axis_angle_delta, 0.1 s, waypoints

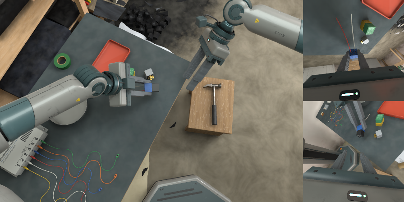R 597 -38 114, -43 51 -75, 84 -7 -53, 55. L 609 104 75, 12 -59 -80, 96 -12 24, 29. Camera 322 140 880, 28 -5 -96, -17 -99 1

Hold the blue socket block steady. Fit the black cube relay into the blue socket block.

right position: 0.0 0.1 0.0; rotation: -0.69 0.48 0.54 0.4
left position: -0.2 0.2 -1.4; rotation: -0.06 0.97 0.22 11.4; gripper: 0.0
